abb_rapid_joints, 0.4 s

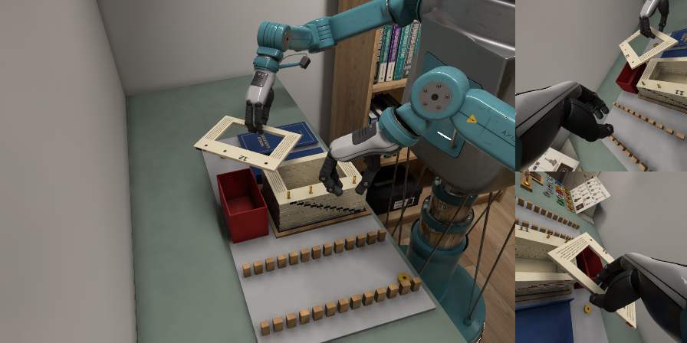R joints 60 38 -47 100 63 -70 2, 539 -140 182, 6 5 -100, 70 71 7, 13, tips 15 32 124, 24 61 125, 6 61 125. L joints 79 60 -59 117 73 -77 29, 482 230 271, -1 0 -100, -90 43 0, 20, tips 15 -29 124, 24 -64 126, 7 -64 125. Torso joints 358. Base. Camera 756 698 748, -18 -75 -64, -96 28 -5
T_ROB_R: MoveAbsJ [59.6,38.1,-47.4,100.5,63.2,-70.2,1.6], vmax, fine, tool0;
T_ROB_R: g_MoveTo 13.3;
T_ROB_R: Set_thumb [15.0,32.3,123.9];
T_ROB_R: Set_index [24.2,60.5,125.3];
T_ROB_R: Set_middle [6.0,60.6,125.2];
T_ROB_L: MoveAbsJ [79.3,59.7,-58.7,117.2,73.1,-76.9,29.3], vmax, fine, tool0;
T_ROB_L: g_MoveTo 20.4;
T_ROB_L: Set_thumb [14.9,-28.9,124.4];
T_ROB_L: Set_index [24.0,-64.4,125.6];
T_ROB_L: Set_middle [6.8,-64.1,125.1];
Set_torso [358.0];
Set_base [0.0,0.0,0.0];

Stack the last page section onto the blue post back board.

T_ROB_R: MoveAbsJ [59.6,37.4,-47.7,101.4,74.8,-71.5,-14.6], vmax, fine, tool0;
T_ROB_R: g_MoveTo 0.1;
T_ROB_R: Set_thumb [17.2,53.5,116.6];
T_ROB_R: Set_index [21.6,49.7,121.4];
T_ROB_R: Set_middle [5.8,49.0,119.6];
T_ROB_L: g_MoveTo 20.5;
T_ROB_L: Set_thumb [15.0,-28.7,124.1];
T_ROB_L: Set_index [23.9,-65.0,125.6];
T_ROB_L: Set_middle [6.8,-64.7,125.0];
